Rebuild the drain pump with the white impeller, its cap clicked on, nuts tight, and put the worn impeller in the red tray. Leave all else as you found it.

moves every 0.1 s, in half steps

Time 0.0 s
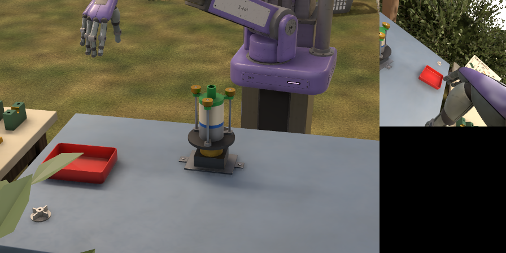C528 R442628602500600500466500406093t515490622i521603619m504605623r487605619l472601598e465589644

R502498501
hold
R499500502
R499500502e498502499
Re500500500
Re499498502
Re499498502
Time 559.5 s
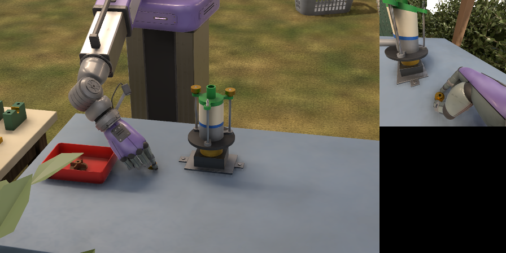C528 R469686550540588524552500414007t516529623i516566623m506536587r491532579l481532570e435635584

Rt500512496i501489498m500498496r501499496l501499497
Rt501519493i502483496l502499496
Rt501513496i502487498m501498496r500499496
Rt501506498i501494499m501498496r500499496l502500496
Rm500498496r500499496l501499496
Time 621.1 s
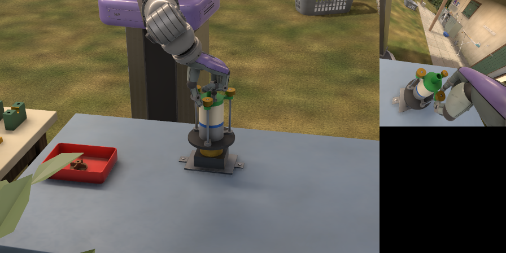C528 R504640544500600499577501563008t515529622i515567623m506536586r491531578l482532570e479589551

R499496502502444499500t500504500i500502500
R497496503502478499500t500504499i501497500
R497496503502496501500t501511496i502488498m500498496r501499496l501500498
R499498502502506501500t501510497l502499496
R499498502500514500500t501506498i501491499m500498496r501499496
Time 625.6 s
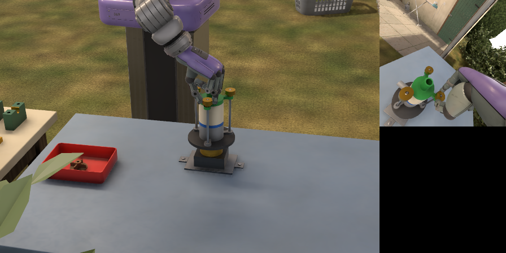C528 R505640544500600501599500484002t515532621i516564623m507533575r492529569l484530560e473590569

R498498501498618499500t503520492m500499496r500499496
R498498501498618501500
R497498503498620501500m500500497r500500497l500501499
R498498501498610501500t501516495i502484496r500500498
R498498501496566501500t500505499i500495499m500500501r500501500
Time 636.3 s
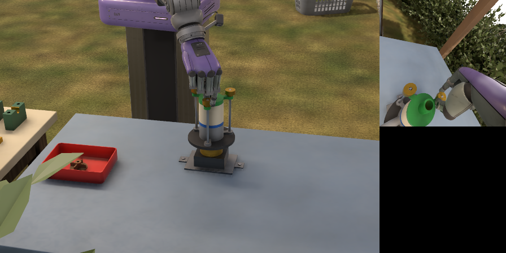C528 R506640544500600500539500408000t516534621i517563622m507533570r492529565l483531556e484590593

R494498498500494500500t502516494i501483495r500500499
R492498498500484500500t499500500i500501500r500500501l500500501
R490498497500476500500t499499500r500500501l500500501
R492498498500472500500r500500499l500500499
R494498498500476500500t498500499i501500500r500500499l500500499
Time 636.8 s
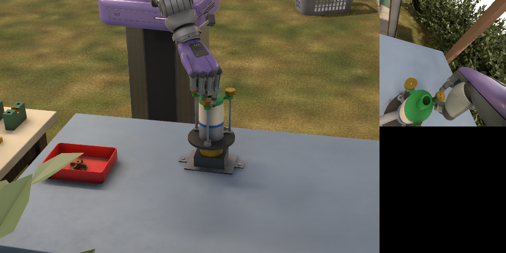C528 R505640544500600500554500416004t517530621i517566623m507533570r492529565l483531556e481590590

Rt498500499
Rt498498499i500503500
Rl500500501
hold
Rt500498500i499502500m500500505r500500503l500499504
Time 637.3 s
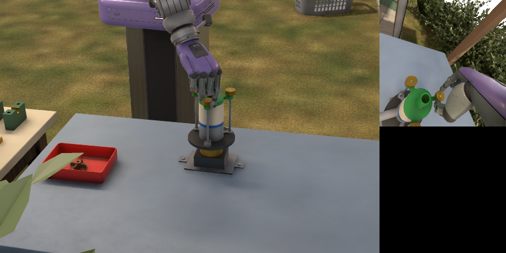C528 R504640544500600500556500417008t515528620i517569623m507533570r492528565l483531556e480590589

Rt500496501i499502500m500502509r500501506l500500508
Ri498502500m500502509l500500505
Rt500497501m500501505l500501508
R499498502498498499500m500501503r500501503l500501505
R499498502498494499500m500501503r499501503l500501505
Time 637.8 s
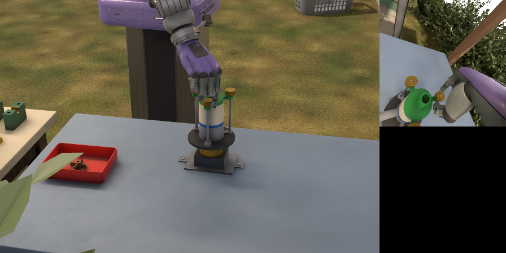C528 R505640544500600500557500418014t515524621i515571623m507534580r492530572l482531565e480590589

R498498501500484500500m499502504r499501503l500501504
R498498501502452501500r499501503
R498498501502420501500m500501503r500501503
R498498499500402500500l500501502
R498498499501398498500m500501502
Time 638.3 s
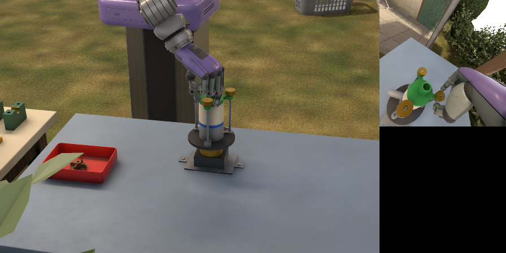C528 R504640544499600500593501462015t515524622i515571623m507536585r491531578l482532569e474590578

R499498502501396498500m500500502l500500502
R498498501501396498500
R499496502502396499500
R499496502502402501500m500500501
R499498502502432501500
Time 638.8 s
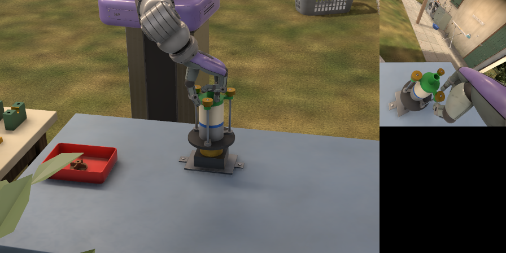C528 R505640544500600499589500546015t515524622i515571623m506536587r491532578l481532571e477590555

R498498501502464501500
R497498503502486501500
hold
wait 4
Rt500503500
Rt500504500i500499500
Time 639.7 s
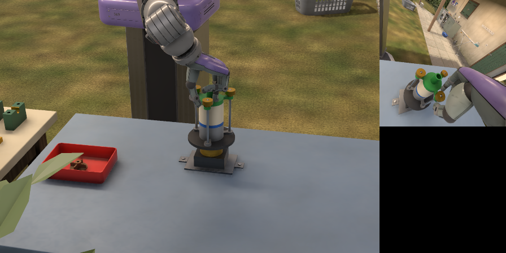C528 R504640544500600500584500555014t515524622i515571623m506536587r491532578l481532571e479590550

hold
Rt500503500
Rt500503500i500499500
Rt500503500
Rt500503500
Rt500501500i500499500
Rt500498500
Ri500499500
Ri500499500
hold
Ri500499500
hold
Ri500499500
Ri500499500
Ri500498500
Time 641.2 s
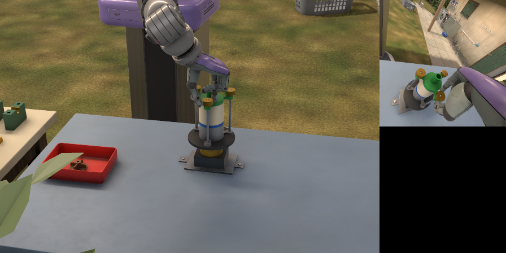C528 R504640544500600500584500555009t515528622i516567623m506536587r491532578l481532571e479590550

hold
Ri500498500
Rt500503500i500499500
Rt501514496i501487497m500499497r500499497l501500498
Rt503526490i504474492m500498496r500499496l502499496
Rt503529487i505470489m500498496r500499496
Rt504529487i506470489m500498496r500499496l502500496
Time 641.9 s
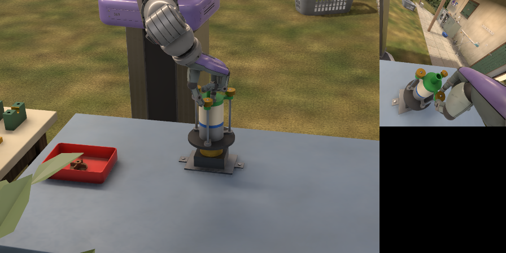C528 R504640544500600500584500555003t515532621i516564622m507534584r492531575l482531567e479590550

R499496502500504500500i505470489m500498496r500499496l502500496
R499496502500510500500m500498496r500499496
R498496501498522499500t504529486m500499496r500499496l501499496
R498496501498538499500m500499496r500499496l500499496
R498496501500548500500m500499496r500499496
